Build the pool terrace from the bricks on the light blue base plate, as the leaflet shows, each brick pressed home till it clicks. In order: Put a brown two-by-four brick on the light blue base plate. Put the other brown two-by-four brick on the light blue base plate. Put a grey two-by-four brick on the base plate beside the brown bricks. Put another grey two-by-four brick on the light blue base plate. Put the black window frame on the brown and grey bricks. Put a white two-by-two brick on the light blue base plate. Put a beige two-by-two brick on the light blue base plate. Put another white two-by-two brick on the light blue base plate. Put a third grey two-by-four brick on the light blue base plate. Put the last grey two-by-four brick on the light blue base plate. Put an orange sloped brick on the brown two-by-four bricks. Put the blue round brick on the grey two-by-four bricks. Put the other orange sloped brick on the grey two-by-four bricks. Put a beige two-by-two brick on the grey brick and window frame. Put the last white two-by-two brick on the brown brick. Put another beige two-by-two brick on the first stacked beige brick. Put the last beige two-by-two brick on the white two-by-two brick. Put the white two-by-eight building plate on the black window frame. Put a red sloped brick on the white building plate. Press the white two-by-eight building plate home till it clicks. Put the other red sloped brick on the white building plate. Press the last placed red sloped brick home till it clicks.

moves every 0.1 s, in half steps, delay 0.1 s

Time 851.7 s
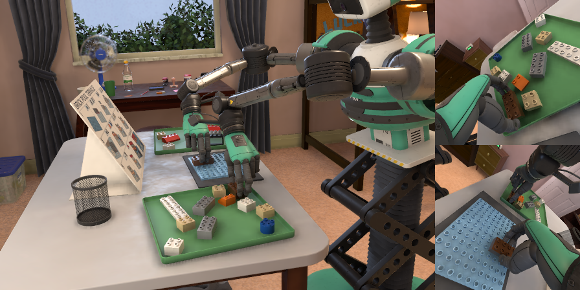C517 R485602552500600498526498403025t515526624i523566625m505566625r490543556l478541551e535537632 L510605501500600501469499595062t515493624i523417626m506416625r490460566l479461560e557531468

R502524501 Lt503460492i499516498m499518496r500500497
R502532501 Lt504457489i499520497m500521494l501500497
R502538501 Lt503457488i498522497m500523494r500500497
R502538501 Lr500500497l501499497
R500542503 Li498522497m499523494
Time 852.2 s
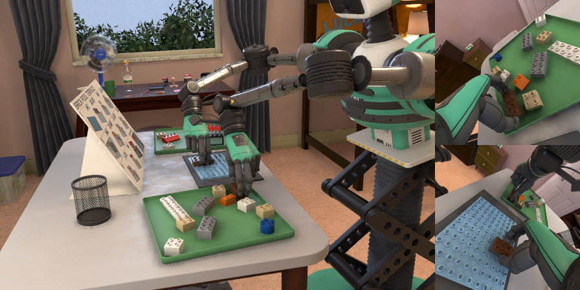C517 R485603552499600497526498403025t515526624i523565625m505566624r490543556l478541551e535538632 L510604501500600501469499595057t515488624i524416625m507416625r490460562l479461557e557531468

R500542503 Lt504458488r500500497l500500498
R500538503t504536486i499483495m500484494l500501500 Ll500500498
R500522503t503528490i499487496m500488496 Lr500499497l500500498
R500506503t503523493i499490497m500491497
R500504503t502519495i499492498m500493498 Lt503458488l500499498
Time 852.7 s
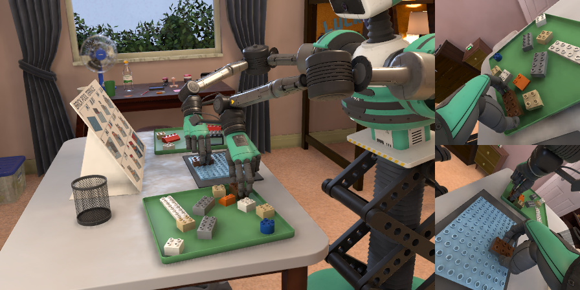C517 R485603552499600498526498403026t515525624i524565625m506566624r490543556l478542551e535538632 L510605501500600501469499595057t516488624i523416625m506416625r490460558l479460553e557531468

Rt502516496i499493498m500494498
Rt501515496 Lr499499499
Rt501516496
Rt502521494i499490497m500490496
R500504500t501511498i499495499m500495499 Lr500499499l500499499
R500500500t500499500i500500501m500500501
R502498501i500501500m500501500 L499492502
